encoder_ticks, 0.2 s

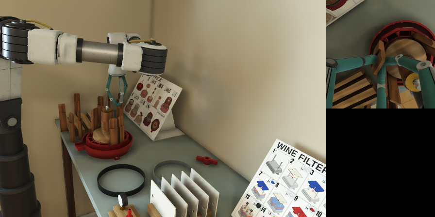R joints 83 43 -86 107 -98 89 53, 464 -110 198, 5 1 -100, -98 -20 -5, 4, tips 0 -13 199, 5 4 199, -4 4 199. Torso joints 489. Base. Camera -320 -1073 674, 70 61 -37, 67 -74 6
2990,2538,1070,3268,935,3064,2646,4,0,-13,199,5,4,199,-4,4,199,489,0,0,2048

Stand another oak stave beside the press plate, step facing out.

2987,2543,1069,3275,933,3061,2643,2,0,0,194,-9,-5,193,10,-6,192,489,0,0,2048
